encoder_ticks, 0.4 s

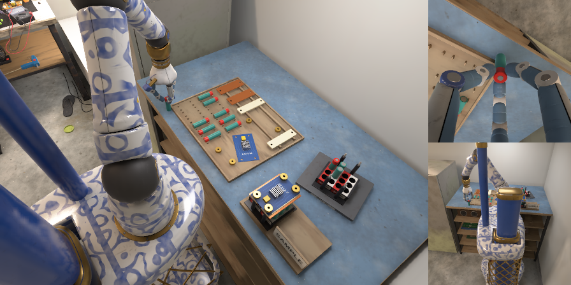R joints -66 35 -17 105 14 42 -44, 335 365 915, 0 0 -100, 8 100 0, 16, tips 0 -14 147, 14 8 147, -14 8 147. Torso joints 568. Base. Camera 16 -317 1597, 38 48 -79, 79 -61 2
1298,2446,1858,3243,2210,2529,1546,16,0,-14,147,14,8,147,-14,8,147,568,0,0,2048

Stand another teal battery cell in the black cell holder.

1295,2432,1855,3243,2204,2544,1551,1,0,-10,144,6,3,143,-5,3,142,568,0,0,2048
